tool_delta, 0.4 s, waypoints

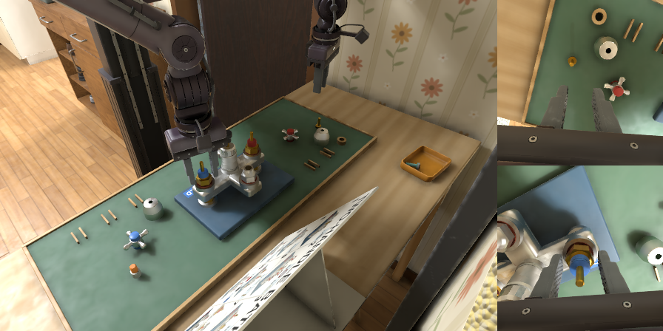R -115 469 507, 0 100 0, -91 0 -42, 41. L 180 421 802, 0 100 0, -50 0 -86, 28. Base. Camera 580, -2 66 75, 100 4 0

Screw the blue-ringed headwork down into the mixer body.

R500500499500500405500 L500500500500501500500 B500500500
